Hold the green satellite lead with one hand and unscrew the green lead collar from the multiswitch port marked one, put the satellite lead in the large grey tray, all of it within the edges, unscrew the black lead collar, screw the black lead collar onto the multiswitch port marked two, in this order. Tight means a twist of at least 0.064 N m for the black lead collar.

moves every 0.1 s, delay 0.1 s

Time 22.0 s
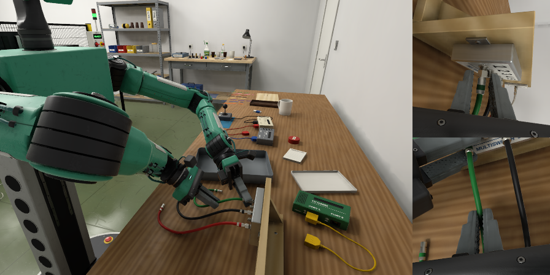C525 R512615387578561490476514404006e466528317 L535606380537541417486414452020e495569515

L496502503554500485500
L498500503555500484500
L499500503555500485500
L499498503554499485500
L500497502549499486500
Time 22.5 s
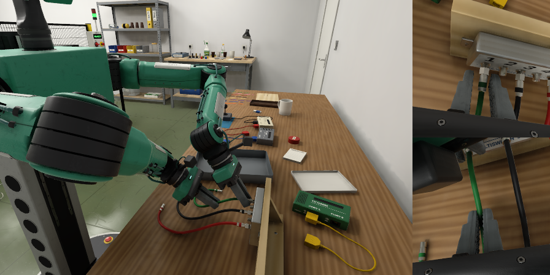C525 R512615387578562490476514404006e466528317 L534607382557581490474506404020e508534471

L500497500543499488500e483484419
L501497499532499491500
L501497499520500494492
R499499501 L500500500
L499501501500500500495
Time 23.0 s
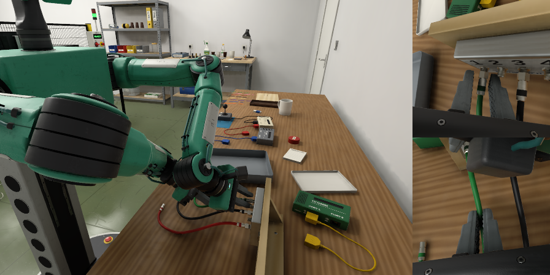C525 R512615387578561490476514404006e466528317 L535606382569563535480564426012e503529445

L499500500495500501500
L499500500490500503496
L499501500480500506500
R499499501 L499501499471500509496
L499502499463500511500e513509561
